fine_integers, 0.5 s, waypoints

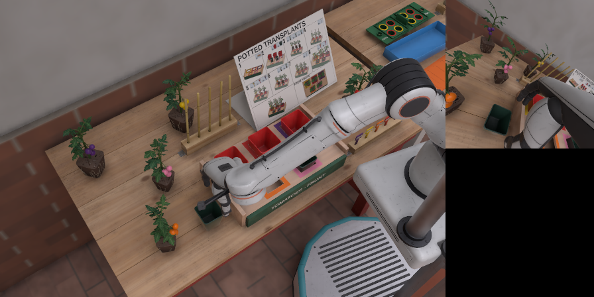R 279 587 916, -1 0 -100, 100 2 -1, 94, tips 21 9 176, 34 124 178, 9 125 178, -14 57 94, -30 55 85. Base. Camera -356 825 2119, 54 -21 -82, -37 -93 0
27943,58723,91640,-21958,-22375,75,9418,2125,883,17636,3380,12393,17780,912,12469,17786,-1411,5689,9387,-3009,5539,8460,0,0,0

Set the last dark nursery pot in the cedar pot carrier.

27115,62456,90234,-20384,-23832,-129,9443,2128,860,17634,3381,12371,17781,911,12439,17737,-1423,5615,9344,-3003,5556,8404,-3,4,-1
